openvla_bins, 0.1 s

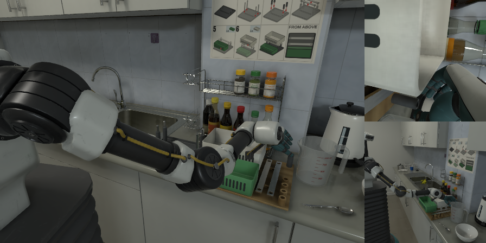R 406 114 885, 77 56 30, -6 -40 91, 29, tips 15 25 125, 21 68 125, 4 69 126, -12 69 122, -27 71 110. Base. Camera 1376, -1 -92 -38

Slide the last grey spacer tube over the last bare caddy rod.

131 132 130 128 128 128 76 128 128 128 128 128 128 128 128 128 128 128 128 128 128 128 128 128 128
